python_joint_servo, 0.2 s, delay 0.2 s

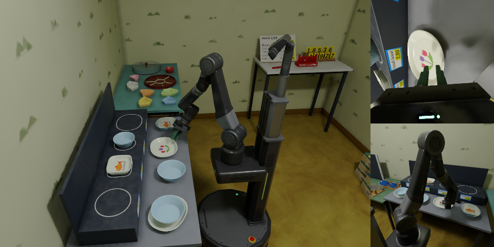R joints 41 30 110 62 38 -23, 408 -180 64, 57 23 -79, -73 -30 -61, 18. Torso joints 410. Base. Camera 439 1198 1055, -7 -84 -54, -100 8 -1
arm.servo_j([0.712, 0.527, 1.928, 1.090, 0.664, -0.410])
arm.gripper.move(0.018)
torso.move(0.410)
base.move(0.000, 0.000, 0.000)

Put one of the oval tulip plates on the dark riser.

arm.servo_j([0.837, 0.579, 1.905, 1.068, 0.741, -0.538])
